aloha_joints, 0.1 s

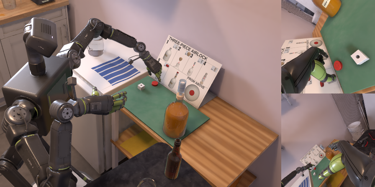R joints 65 34 -12 131 -100 83 -79, 366 -57 495, -7 95 -32, 100 7 -1, 96, tips 15 -12 123, 21 106 124, 4 106 125, -13 107 122, -28 104 102. L joints 30 95 -59 78 136 -29 -81, 404 630 75, 17 29 -94, -86 50 0, 46, tips 15 -5 124, 15 -88 126, 6 -43 74, -10 -40 66, -22 -39 60. Torso joints 471. Base. Camera 695 -887 1266, -18 73 -66, 96 29 5
[0.527, 1.664, -1.031, 1.369, 2.372, -0.501, -1.406, 0.48, 0.015, -0.005, 0.124, 0.015, -0.088, 0.126, 0.006, -0.043, 0.074, -0.010, -0.040, 0.066, -0.022, -0.039, 0.060, 1.141, 0.600, -0.202, 2.292, -1.737, 1.456, -1.377, 1.00, 0.015, -0.012, 0.123, 0.021, 0.106, 0.124, 0.004, 0.106, 0.125, -0.013, 0.107, 0.122, -0.028, 0.104, 0.102, 0.471, 0.000, 0.000, 0.000]

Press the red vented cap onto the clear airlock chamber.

[0.527, 1.664, -1.031, 1.369, 2.371, -0.501, -1.406, 0.48, 0.015, -0.005, 0.124, 0.015, -0.088, 0.126, 0.006, -0.043, 0.074, -0.010, -0.040, 0.066, -0.021, -0.039, 0.059, 1.141, 0.600, -0.202, 2.292, -1.737, 1.456, -1.377, 1.00, 0.015, -0.012, 0.123, 0.021, 0.106, 0.124, 0.004, 0.106, 0.125, -0.013, 0.107, 0.122, -0.028, 0.104, 0.102, 0.471, 0.000, 0.000, 0.000]
